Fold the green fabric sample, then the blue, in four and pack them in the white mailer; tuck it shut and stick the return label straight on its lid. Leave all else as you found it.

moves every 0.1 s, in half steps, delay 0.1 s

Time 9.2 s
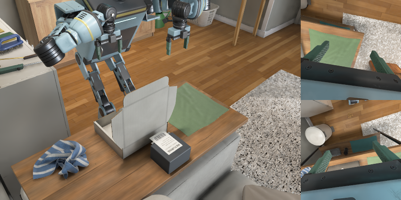C538 R454665548500600500578500563110e399636501 L540664564500600500578500563110e576622630

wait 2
L494502500500498503500
L485502498498494510500
L475504498499490517500
L466504498500486521500e501504501
L456502496500482527500e504504507
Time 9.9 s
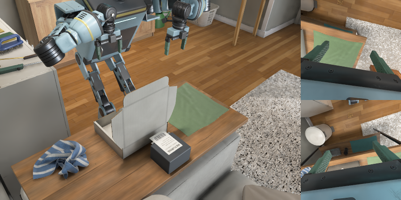C538 R454665548500600500578500563110e399636501 L536665564491600499574507567110e576623630

L448498495499476533500e504510504
L439494495502472541500e504514504
L434488492504466547500e505514509
L430482490510462550500e507520507
L427466487515458556500e505518506
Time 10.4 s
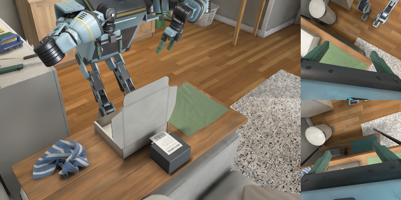C538 R454665548500600500578500563110e399636501 L520663562457590494546528584110e577626632

L429454486520454562500e508524512
L436444479524450567500e506522510
L445434474531448571500e508522515
L458424468539448575500e508526515
L474416462548448578500e508532515
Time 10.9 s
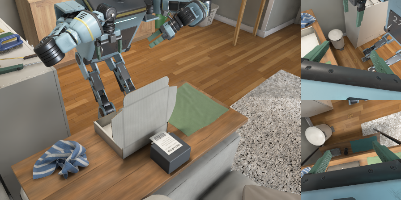C538 R454665548500600500578500563110e399636501 L502646555414547479482509598110e579633636

L493414453553448581500e506530513
L515416447559450584500e506526516
L536424441564452590500e506528519
L555436438568454592500
L572454436571458592500
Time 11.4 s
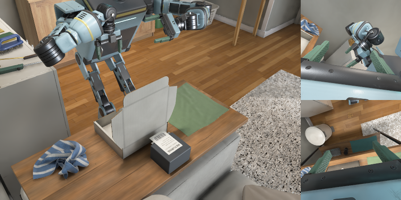C538 R454664548500600500578500563110e399636501 L508624540415494448466432564110e581640640

L587474436571460595500
L597496441572464596500
L601518448572466596500
L602540455571468595500
L596560463567470593500
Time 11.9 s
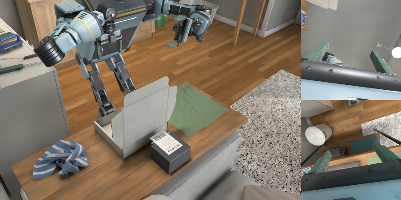C538 R454665548500600500578500563110e399636501 L534625525453481414536407500110e582646645

L589576474564470590500
L577586488561472587500
L564592500559472581500
L550594509556474576500
L537592515552476571500
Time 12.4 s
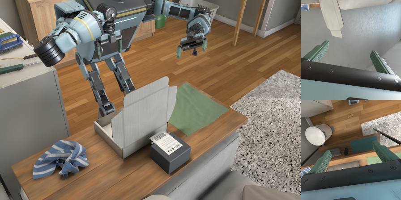C538 R454665548500600500578500563110e399636501 L554649522483511402594471480110e582651650

L527590521547476565500e499520514
L518582527543478558500e498522513
L511574530541480549500
L505562530536482543500
L500554527530486537500
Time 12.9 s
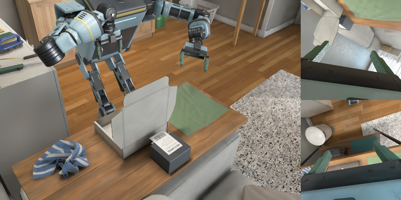C538 R454665548500600500578500563110e399636501 L558671530487542410596529500110e582655653

L497542524525488528500
L497534521519490521500
L498524515513494515500
L499512508508498509500
hold
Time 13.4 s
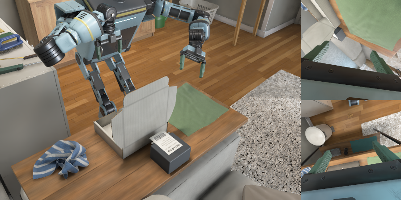C538 R454665548500600500578500563110e399636501 L558679534485554417588545513110e582656654

L500500500
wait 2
B503499500
B513494498
B527487496
B539480495
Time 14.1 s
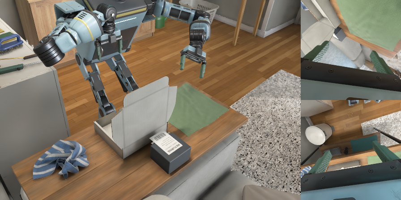C538 R454664545500600500578500562110e400636499 L558678531484553417588545513110e583656652

B546477495
B547477494
B541480495
B530486496
B515493498
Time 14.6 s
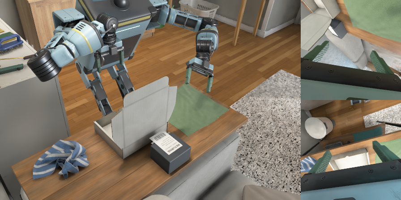C538 R458665518500600501579500561110e402636474 L562679502483554418588545511110e588656624

hold
hold
hold
hold
hold
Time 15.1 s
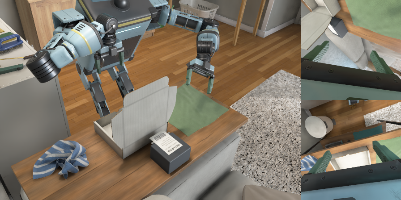C538 R458665516500600500580500561110e403636471 L562679500482554418588545511110e589656619

hold
hold
hold
R507502502500500500460 L500502500504498499460
R543510513497500497460e541476501 L504504502520490496460
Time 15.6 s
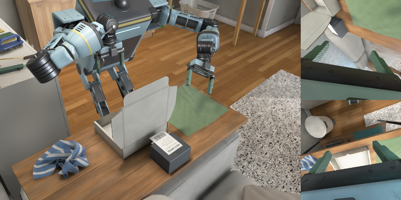C538 R459665516500600500580500561110e403636470 L562679500483554418588545511110e589656619

R581518525492498494460e574454502 L507508505539480490460
R599522530491498492460e597466507 L508508506548474487460
R602524530491500492462e605486513 L508508509548474487463
R600524532491500492500 L506508510548474487500
R600522532491498490500 L506506510549474486500
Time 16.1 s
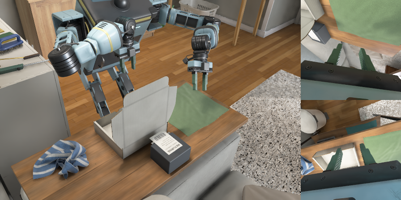C538 R484670523506600492579501561038e429629473 L564681502505584446586524546038e587646603

R600522532491498490500 L505502512549474486500
R600524532491498492500 L505502512545476487500
R600524532491498492500 L504500507527486492500
R602524530492498491500
R601522533491498490500 L500500503
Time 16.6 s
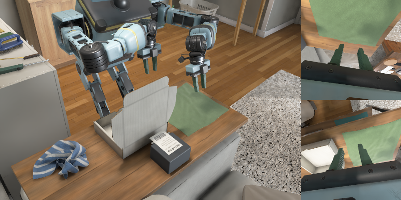C538 R511677531513598484578500562038e454631484 L565682504520595476578500563038e580639588

R600522532491500490500e575500557 L500500500500500500500
R600522532492500491500e569496559 L500500500
R595520528491498492500
R558512518
R519504507
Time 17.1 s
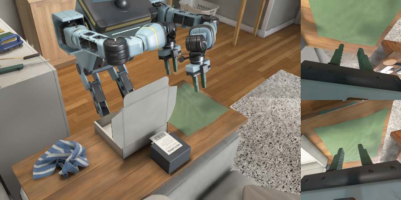C538 R535682538518595476578501563038e471631498 L565682504520595476578500563038e580639588

R503500500500500497500
hold
hold
R499532499 L518530478
R498564494 L537558457
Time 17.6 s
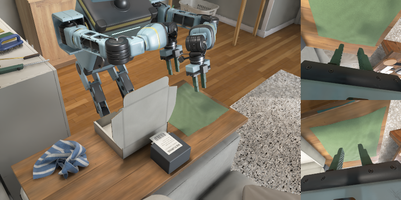C538 R536683538520595476578500563038e471631498 L565682503520595475578500563038e580639588

R498576491 L543570449501500501500e480524472
R499572493 L541566450
R497564497 L537562457
R499558499501500499500 L532562464
R499552499 L524558473
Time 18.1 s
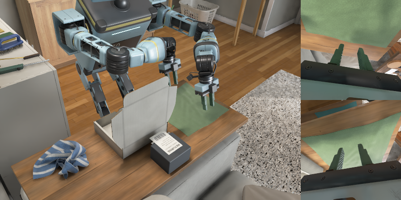C538 R535702537519595476578500563038e470642497 L576700491519595477578500563038e575646580

R499548499e499520501 L515554481
R500542500 L508548491
R501536501 L503542497
R500522500 L500528500
hold
